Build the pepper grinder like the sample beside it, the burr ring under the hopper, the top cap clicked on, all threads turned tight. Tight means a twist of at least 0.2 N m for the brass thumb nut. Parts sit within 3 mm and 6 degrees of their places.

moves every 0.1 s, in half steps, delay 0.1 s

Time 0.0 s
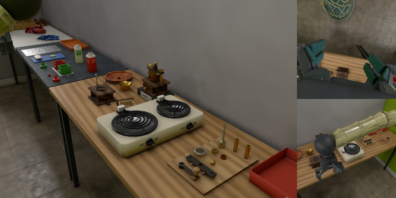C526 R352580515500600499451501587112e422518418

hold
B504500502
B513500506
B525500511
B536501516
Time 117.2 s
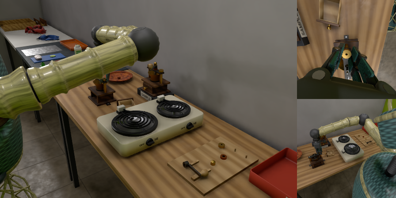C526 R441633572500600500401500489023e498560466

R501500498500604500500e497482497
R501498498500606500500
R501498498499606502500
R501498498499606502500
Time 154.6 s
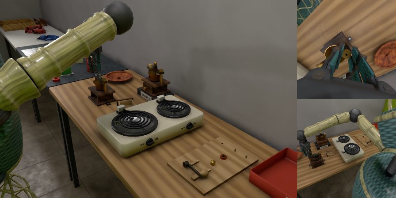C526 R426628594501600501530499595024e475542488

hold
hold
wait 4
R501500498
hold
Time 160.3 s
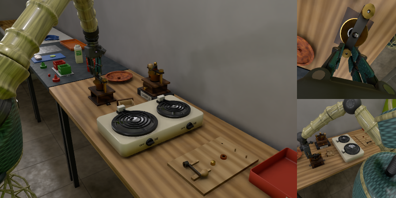C526 R426633594501600500427501432023e435508495

hold
hold
R500500500500500500500
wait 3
R500500500500500500511
R499498502
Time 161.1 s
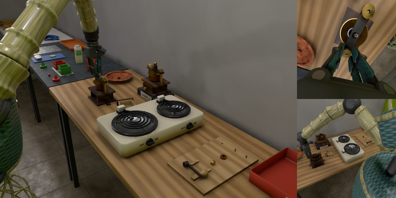C526 R426633594501600500427500432023e435508494

R496498502500498500500e513504497
R494498501e517506496
Re510504498
R497500500500472500500e548524493
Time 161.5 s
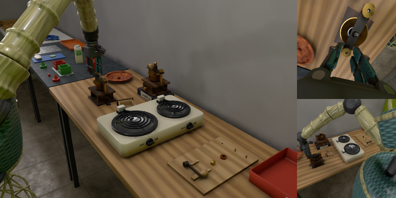C526 R426632594501600500427501431034e437509494

R497500500500432500500e608560483
R506502499500406500500e612570481
R508502499500398500500
R498500499498396499500
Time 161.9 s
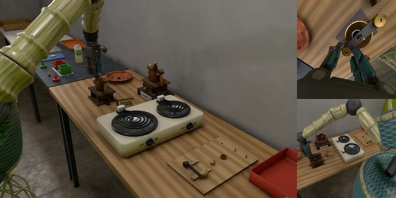C526 R426633594500600500472500404034e457521491

R494498501500396497500
R500500500500398500500
R503502500500398500500
R501502498500396500500
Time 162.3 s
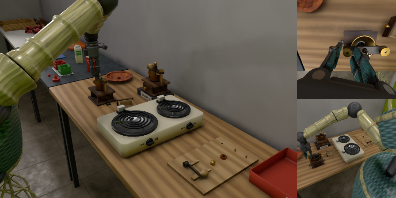C526 R426632594500600500547500412034e466530490

R497500500498396499500
R500500500500398497500
R500500500501398498500
R500500500500396500500
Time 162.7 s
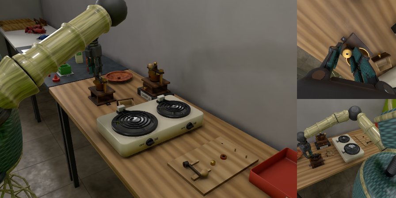C526 R426632594501600501595500469034e472538489

R500500500498396499500
R500502500498396499500
R498502499498396499500
R500500500501396498500
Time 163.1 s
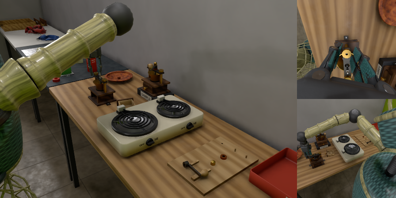C526 R426632594500600500584500554034e476546489

R500500500501398498500
R498500499498398499500
R498500499498396499500
R500500500498396499500
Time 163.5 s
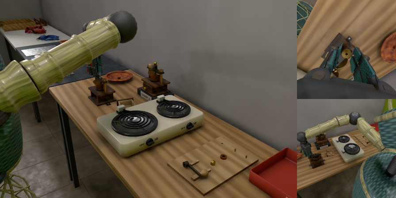C526 R426632594501600500532500595034e479553489

R500500500500396500500
R500500500500396500500
R500502500501396498500
R500502500500398497500
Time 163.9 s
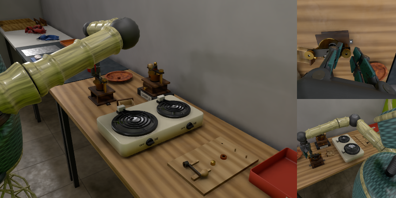C526 R426632594500600501448499585034e481558488

R498500499498398499500
R497500500498396499500
R500500500500396500500
R500498500500396500500
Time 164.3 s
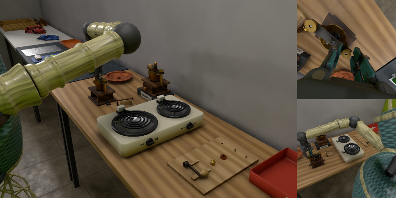C526 R426632594500600500406500534034e482562489

R500500500501396498500
R498502499501424498500
R498500499498466499500
R500498500
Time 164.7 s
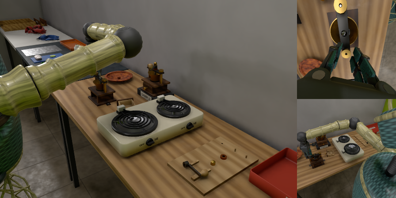C526 R426632594500600500404500472034e483565489

R500498500500500500500
R500500500500500500487
R500500500
hold
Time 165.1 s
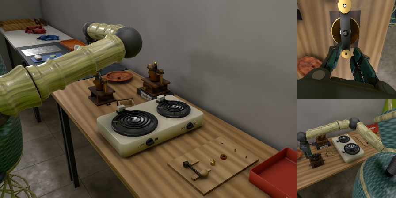C526 R426632594501600500404500471023e483565489

hold
hold
R497500500502528501500
R497500500502570501500
